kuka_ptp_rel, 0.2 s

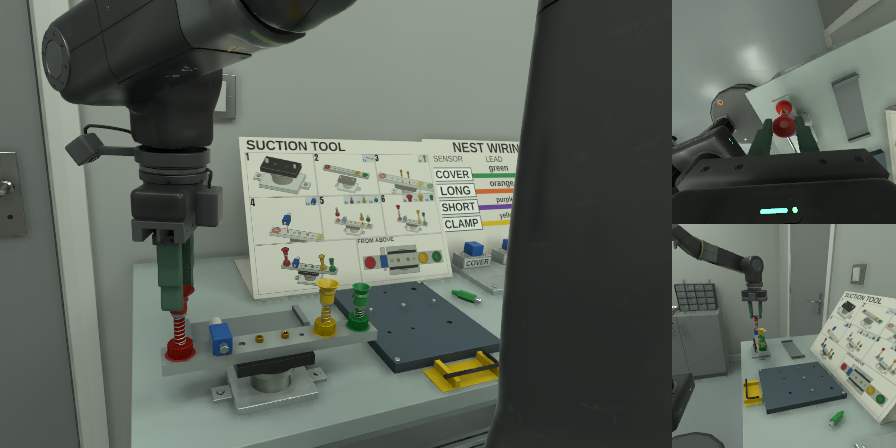R joints -31 22 83 0 75 139, 479 173 146, 0 0 -100, 95 -32 0, 32. Torso joints 374. Base. Camera 18 194 364, 88 -38 -29, -37 -92 7

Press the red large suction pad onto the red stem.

PTP_REL {A1 -0.01, A2 0.30, A3 0.56, A4 0.00, A5 -0.86, A6 0.01}
GRIP(22.2)
